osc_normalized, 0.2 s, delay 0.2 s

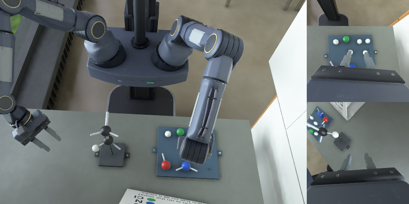R 529 -275 164, 20 51 -84, 71 -66 -23, 40. L 485 237 139, -50 17 -85, 16 98 10, 40. Base. Camera 887 68 1043, -53 1 -85, -4 100 3

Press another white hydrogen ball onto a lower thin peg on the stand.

[0.000, 0.000, 0.000, 0.000, 0.000, 0.000, 0.27, -0.006, 0.100, -0.146, -0.023, 0.091, -0.181, 0.28, 0.000, 0.000, 0.000]
